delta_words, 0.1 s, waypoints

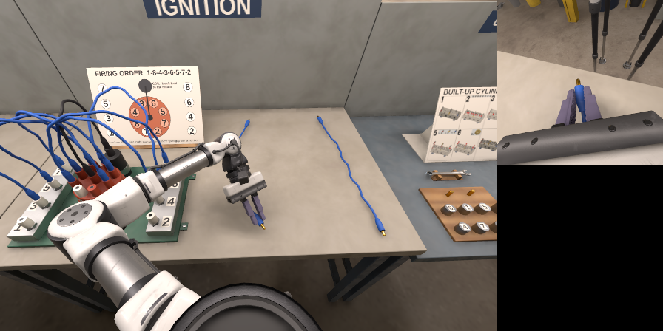R 26 569 325, 39 67 -63, -85 1 -52, 15. Base. Head -2 47. Camera 634, 0 73 68, 100 0 0

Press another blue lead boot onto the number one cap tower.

R left 18 up 71 near 36 tipaway 13 cw 11 tipleft 4 close 15 B500500500 E496499
